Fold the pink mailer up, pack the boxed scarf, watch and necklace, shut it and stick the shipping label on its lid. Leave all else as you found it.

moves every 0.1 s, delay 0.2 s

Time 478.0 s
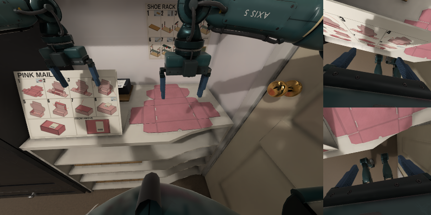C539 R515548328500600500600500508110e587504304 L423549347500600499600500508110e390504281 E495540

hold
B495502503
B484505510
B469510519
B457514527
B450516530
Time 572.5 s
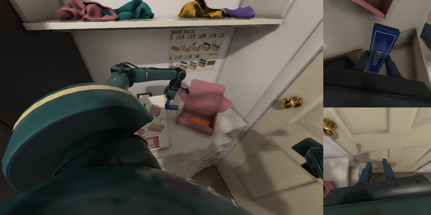C541 R620583287574561528535500406030e591589208 L510614382469593481477474406045e460548359 E555542

L563500490514509499500
L563500491513509500500
L563502493511509500500e557502487
L560508496509508500500e558501482
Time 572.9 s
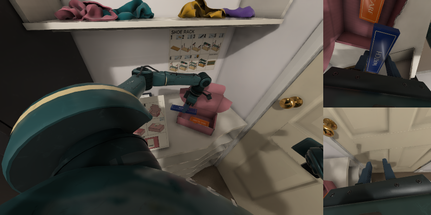C541 R620583287574561528535500406030e591589208 L538615377469595504463492407045e480551358 E555542

L541528498505505500500
L520548499
L505554501
L500547501
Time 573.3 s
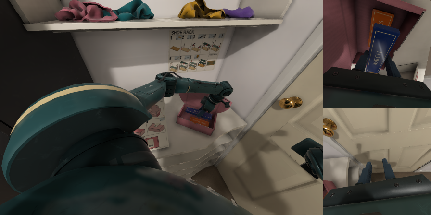C541 R620583287574561528535500406030e590589208 L560623375469593517455501411045e504554351 E555542

L499527501
L499509500
hold
hold
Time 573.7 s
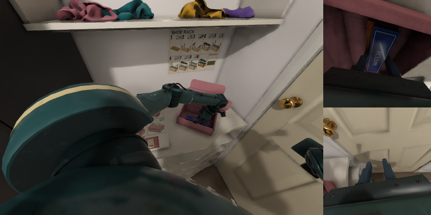C541 R620583287574561528535500406030e591589208 L561639375469594517455502411045e509563345 E555542

hold
hold
L500500500501501500490
L500501500501501500513
L500501500500500500500
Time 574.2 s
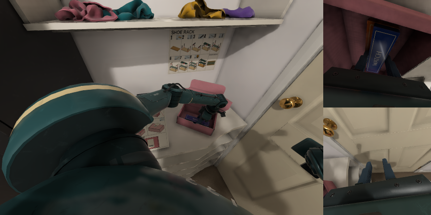C541 R620583287574561528535500406030e591589208 L560639375470594517455502411045e509563345 E555542

hold
L500500500
L500496500
L500474500
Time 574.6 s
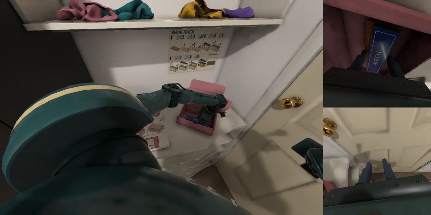C541 R620583287574561528535500406030e591589208 L560639375470594518454502411058e509563345 E555542

L497452501
L479451504497500497500e464475525
L460465507494500494500e443479528
L446479510492500492500
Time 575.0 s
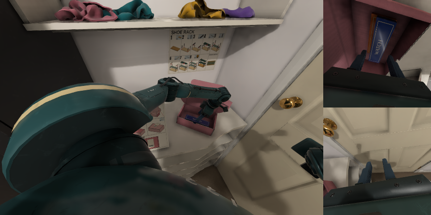C541 R620583287574561528535500407030e590589208 L559626375471594518454502411058e505559349 E555542

L442488512491500490532
L440493515490499489500
L441494519489497488500
L443494522490489489500
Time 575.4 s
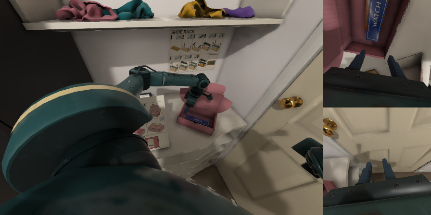C541 R620583287574561528535500407030e591589208 L536617380484598506454498411066e477551359 E555542

L443494524490480490500
L444494526491474492500
L446494528491471495500
L446494528492470498500
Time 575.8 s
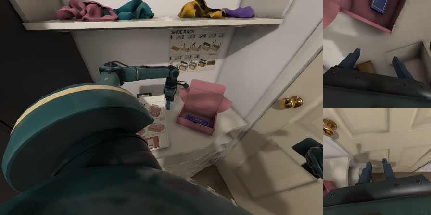C541 R620583287574561528536500407030e591589208 L511614390501599490473490404090e450547357 E555542

L446495528493470500500
L445496526494470502500
L444497524495471503500
L442499522497471505500
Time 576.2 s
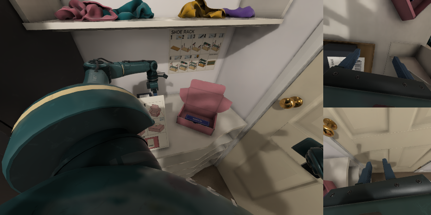C541 R620583287574561528535500407030e591589208 L487612402511598481518479404090e439543353 E555542

L441500518499471508500
L441502513501471509500
L440504509502470510500
L439507504504470510500
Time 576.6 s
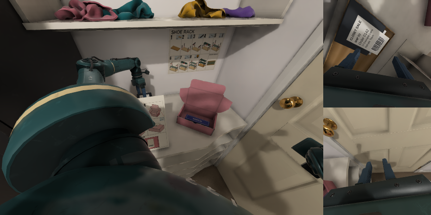C541 R620583287574561528535500407030e591589208 L462611411510598483559480422090e435541351 E555542

L439509500505471510500
L440511497506471509500
L440512496507470509500e484489488
L441515496507470507500e488495492
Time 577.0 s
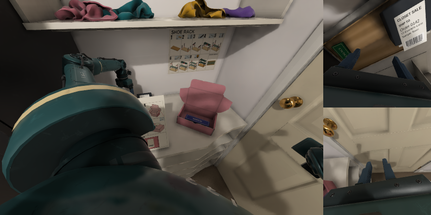C541 R620583287574561528535500407030e591589208 L435614412502600492590495456090e427536347 E555542

L444517496506471505500
L451518497504477503500
L462516497502484502500
L479509499501492501500
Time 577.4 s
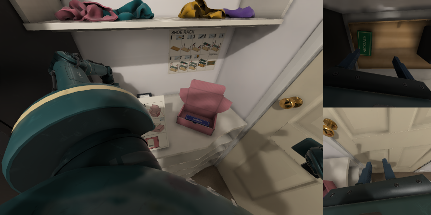C541 R620583287574561528536500407030e591589208 L410621410494600500600506499090e423533343 E555542

hold
hold
hold
hold
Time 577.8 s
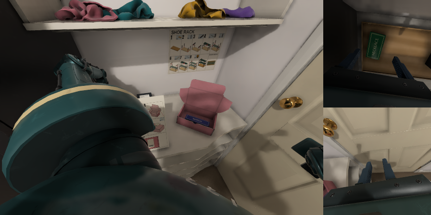C541 R620583287574561528535500406030e591589208 L402624410493600501599507509090e424536345 E555542

L499523498
L498544497499499500500
L499544499
L499530501
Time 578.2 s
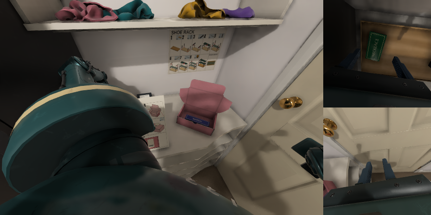C541 R620583287574561528535500406030e591589209 L402631409493600501599507509090e426538346 E555542

L499516500501500500495
L500507499
L500502500500500500495
L500501500500500500495
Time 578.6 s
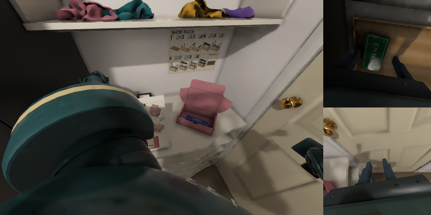C541 R620583287574561528535500407030e591589208 L401642409493600501599507510085e434552350 E555542

L500501500500500500495
L499501500500500500495
L499501500500500501495
L499500500500500501495
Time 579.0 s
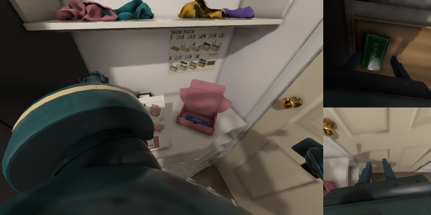C541 R620583287574561528535500406030e591589208 L401642409494600501599506510075e434552349 E555542

L499501500500500500495
L500501501500500500495
hold
L500500500500500500495
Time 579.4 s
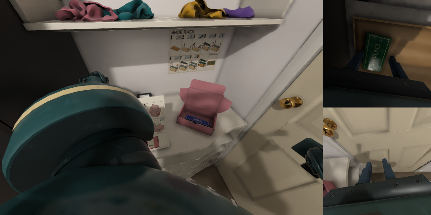C541 R620583287574561528535500406030e591589208 L401642409493600501599506510066e434552349 E555542

hold
L500500500500500500495
hold
L500500501500500500495
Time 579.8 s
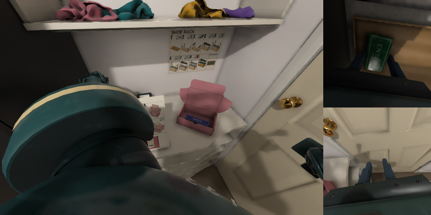C541 R620583287574561528535500406030e591589208 L401642409493600501599507510056e434552349 E555542

hold
L500500500500500500495
hold
L500500500500500500505
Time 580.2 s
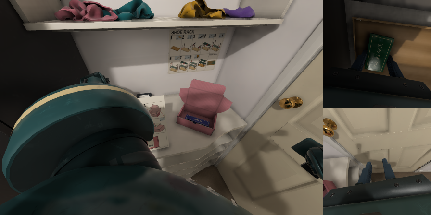C541 R620583287574561528535500406030e591589208 L401642409493600501599507510054e434553349 E555542

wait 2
L500493499
L501483500
L508466502
L515458503
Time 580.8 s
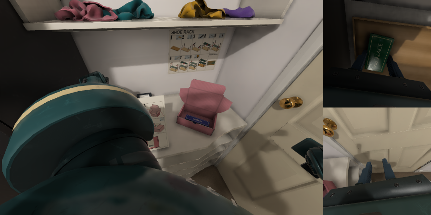C541 R620583287574561528535500406030e591589208 L401641409493600500599507509054e434551349 E555542

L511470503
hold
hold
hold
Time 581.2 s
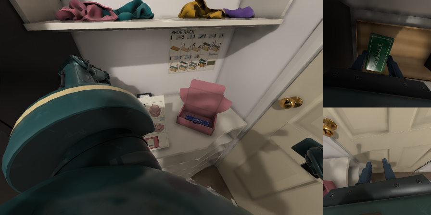C541 R620583287574561528535500406030e591589209 L406627410493600501599507510054e426537346 E555542

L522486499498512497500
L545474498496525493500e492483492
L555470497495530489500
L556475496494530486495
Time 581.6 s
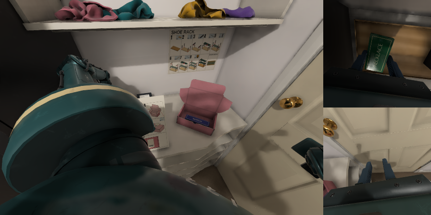C541 R620583287574561528535500406030e591589208 L409626410495600500600505503054e425536345 E555542

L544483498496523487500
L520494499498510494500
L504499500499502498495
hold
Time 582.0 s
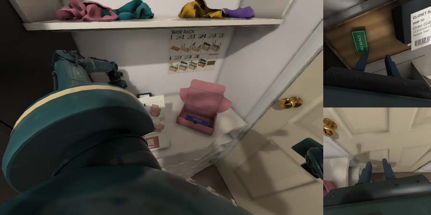C541 R620583287574561528535500406030e591589208 L431615409511599491592487463044e423533344 E555542

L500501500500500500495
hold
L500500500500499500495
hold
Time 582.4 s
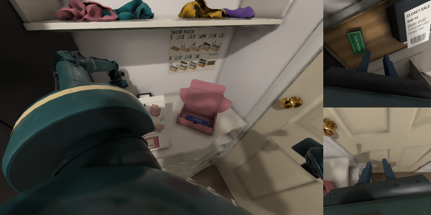C541 R620583287574561528535500406030e591589208 L433615409512599490591485461034e424533344 E555542

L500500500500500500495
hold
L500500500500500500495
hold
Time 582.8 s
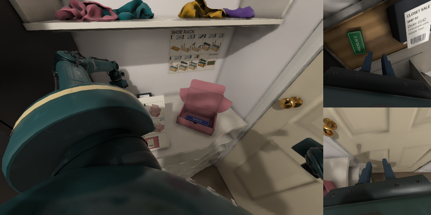C541 R620583287574561528535500406030e591589208 L433615409512599490591485461024e424533344 E555542

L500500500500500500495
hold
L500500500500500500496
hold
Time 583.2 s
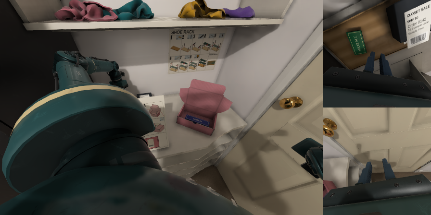C541 R620583287574561528535500406030e591589208 L433615409512599490591485461014e424533344 E555542

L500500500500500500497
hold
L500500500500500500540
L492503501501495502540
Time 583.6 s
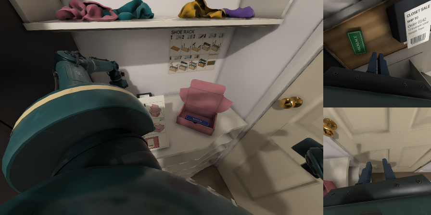C541 R620583287574561528535500406030e591589208 L433615409512599490591485461003e424533344 E555542

L480507503502488504540
L472510504503485506540
L471512505503484506540
L475516504503484506540
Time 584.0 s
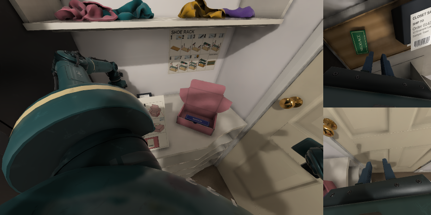C541 R620583287574561528535500406030e591589208 L429616409510599493594488469025e424533344 E555542

L480520503503484506534
L487516502502489505500
L494506501
hold
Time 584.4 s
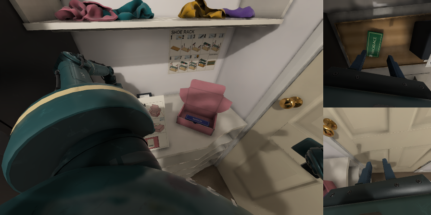C541 R620583287574561528535500407030e591589208 L418623411502600499600498492061e425535345 E555542

L500500500501500500500
hold
hold
L500528501
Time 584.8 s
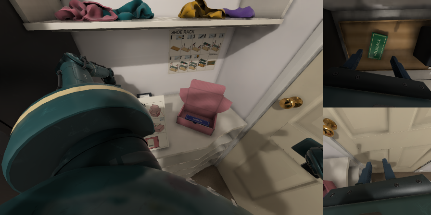C541 R620583287574561528535500406030e591589208 L416625411500600500600500496077e425535345 E555542

L499554501
L500550501499500500500
L499527500500500500494
L499510499
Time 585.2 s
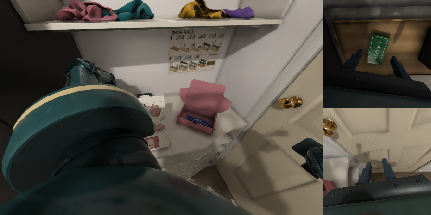C541 R620583287574561528535500407030e591589208 L416636412500600500600500496077e431543349 E555542

hold
L501501500500500500494
hold
L502501500500500500494
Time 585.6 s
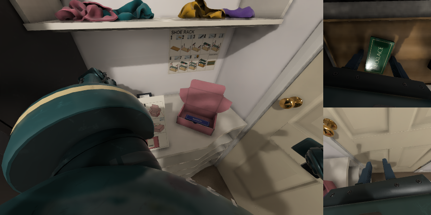C541 R620583287574561528535500406030e591589208 L416643412500600500600500496071e434549350 E555542

hold
L501501500499500499494
hold
L501501500500500500494
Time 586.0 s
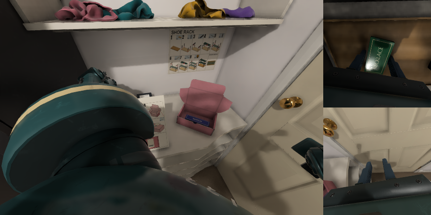C541 R620583287574561528535500406030e591589208 L416643412499600500600501496060e434549350 E555542

hold
hold
L500501500500500500504
hold
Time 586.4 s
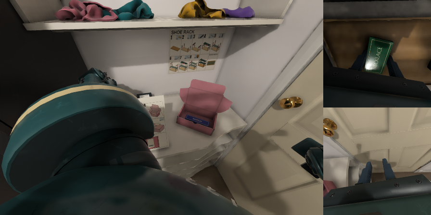C541 R620583287574561528535500406030e591589208 L416643412500600500600500496054e435550350 E555542

hold
L500493500
L500483500
L503467500
L507458499
L505470499
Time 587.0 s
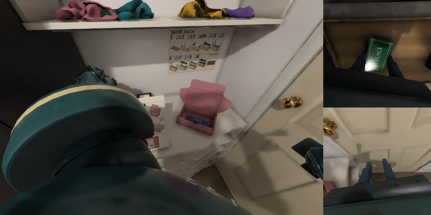C541 R620583287574561528535500406030e591589208 L416640412500600500600500496053e433546349 E555542

hold
L500500500
hold
L503497499500502499500
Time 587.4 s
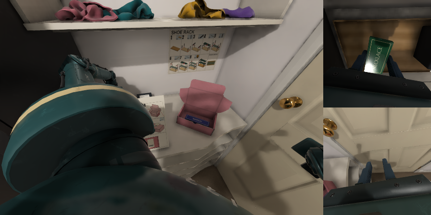C541 R620583287574561528535500406030e591589208 L418628411500600500600500496053e426537346 E555542

L520484494498512495500
L538469489496523491500
L548464486495527486500
L551469484494528482500
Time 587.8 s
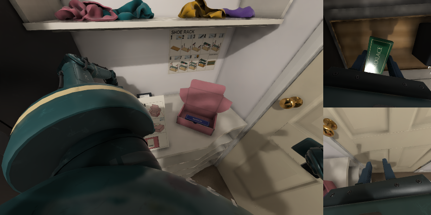C541 R620583287574561528535500406030e591589208 L422626410503600498599497489053e425535345 E555542

L555478484494528479500
L558484484496527477500
L560490484498526476500
L561493484501526477500
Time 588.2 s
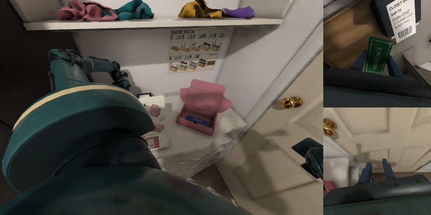C541 R620583287574561528535500406030e591589208 L443612404524596485582472451053e422532343 E555542

L560497485504525480500
L560498485506523482500
L560500485509522484500
L560501485512522488500
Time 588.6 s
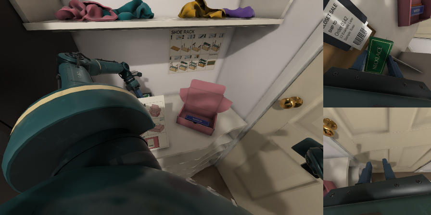C541 R620583287574561528535500406030e591589208 L470609397546584471544451425053e425535345 E555542

L560502485515522492500
L560502486517523496500
L559504486519523501500
L561505485520524504500
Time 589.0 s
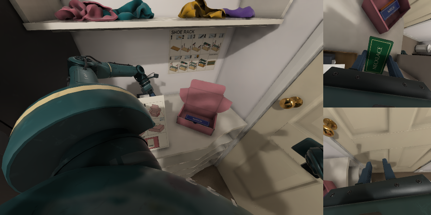C541 R620583287574561528535500406030e591589208 L496610390551580468506460409053e430538349 E555542

L560505485521524508500e537513516
L559506485520523511500e548511517
L560508485518519514500e559510516
L559512485516512517500
